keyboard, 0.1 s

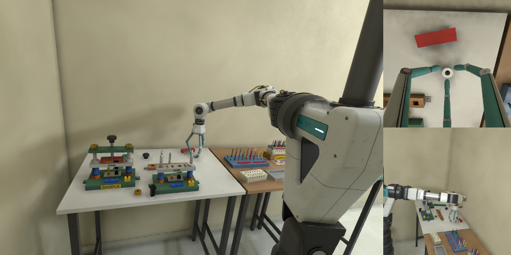R 76 491 1076, 0 100 0, 98 0 -21, 42, tips 0 -27 200, 24 13 199, -23 14 199. Base. Camera 515, 3 28 96, 100 -10 0

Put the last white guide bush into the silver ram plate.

-
